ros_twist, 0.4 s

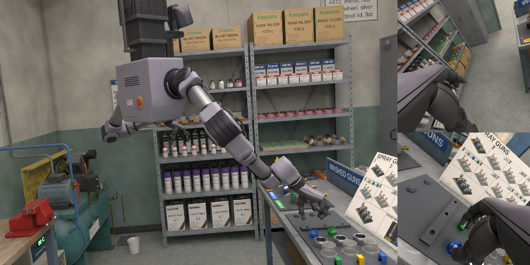R 282 -592 86, 0 0 -100, 80 -60 0, 48, tips 15 15 125, 23 78 126, 5 78 125, -11 40 66, -27 38 60. L 401 362 282, 0 0 -100, -100 0 0, 96, tips 15 12 123, 26 -105 124, 5 -106 125, -16 -106 122, -40 -102 103. Base. Camera -763 -1224 583, 63 76 -13, 76 -65 -8

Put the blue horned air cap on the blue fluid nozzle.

right_twist: {linear: {x: -0.022, y: -0.027, z: -0.048}, angular: {x: -0.02, y: 0.00, z: -0.10}}
right_gripper: {position: 0.048}
right_thumb: {thumb_x: 0.000, thumb_y: 0.000, thumb_z: 0.000}
right_index: {index_x: 0.000, index_y: 0.000, index_z: 0.000}
right_middle: {middle_x: 0.000, middle_y: 0.000, middle_z: 0.000}
right_ring: {ring_x: 0.000, ring_y: 0.000, ring_z: 0.000}
right_little: {little_x: 0.000, little_y: 0.000, little_z: 0.000}
left_twist: {linear: {x: 0.000, y: 0.000, z: 0.000}, angular: {x: 0.00, y: 0.00, z: 0.00}}
left_gripper: {position: 0.096}
left_thumb: {thumb_x: 0.000, thumb_y: 0.000, thumb_z: 0.000}
left_index: {index_x: 0.000, index_y: 0.000, index_z: 0.000}
left_middle: {middle_x: 0.000, middle_y: 0.000, middle_z: 0.000}
left_ring: {ring_x: 0.000, ring_y: 0.000, ring_z: 0.000}
left_little: {little_x: 0.000, little_y: 0.000, little_z: 0.000}
cmd_vel: {linear: {x: 0.000, y: 0.000}, angular: {z: 0.000}}
